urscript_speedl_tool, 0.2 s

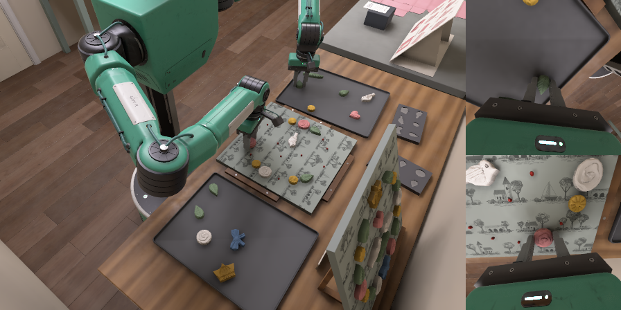R 55 777 696, 0 100 -1, -47 0 -88, 39. L 262 792 1014, 0 100 0, -99 0 12, 25. Base. Camera 810, 0 77 63, 100 0 0

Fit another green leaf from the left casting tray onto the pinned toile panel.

speedl(in_tool([0.003, -0.002, 0.017, 0.00, 0.00, 0.00]), a=5) # right
rq_move(255) # right
speedl(in_tool([0.000, 0.000, 0.000, 0.00, 0.00, 0.00]), a=5) # left
rq_move(254) # left
set_base([0.000, 0.000, 0.00])
